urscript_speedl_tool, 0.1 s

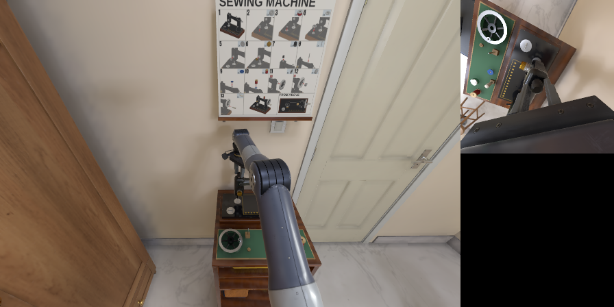R 50 538 652, 0 100 0, -68 0 74, 31. Base. Head 0 32. Camera 810, 0 53 85, 100 0 0

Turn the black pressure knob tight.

speedl(in_tool([0.005, -0.010, 0.001, 0.01, 0.05, -2.20]), a=5)
rq_move(183)
set_base([0.000, 0.000, 0.00])
set_head([0.00, 0.00])
